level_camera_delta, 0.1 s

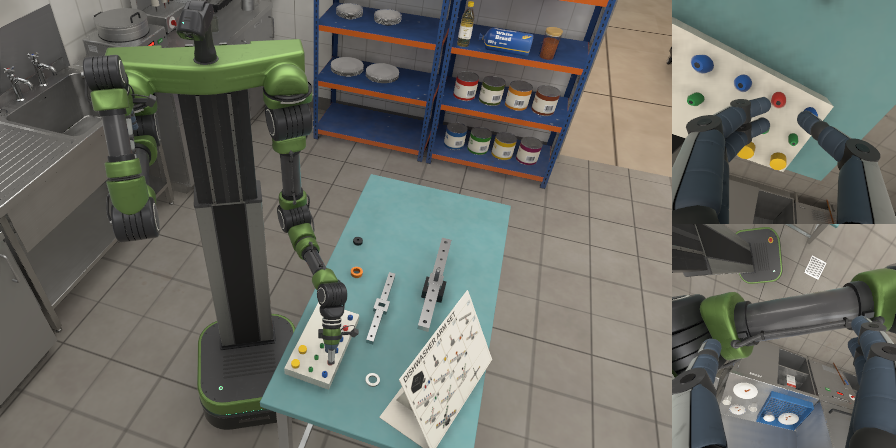R -505 792 1165, 0 100 0, 17 0 -98, 126, tips 0 -75 146, 12 74 147, -12 74 147. L 28 1505 1003, 0 100 1, 2 1 -100, 27, tips 0 22 145, 12 -22 147, -12 -21 146. Base. Camera 2451, 2 68 74, 100 -3 0

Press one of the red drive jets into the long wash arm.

R500500500 L497501497499501501501t500501500i500500500m500500500 B500500500
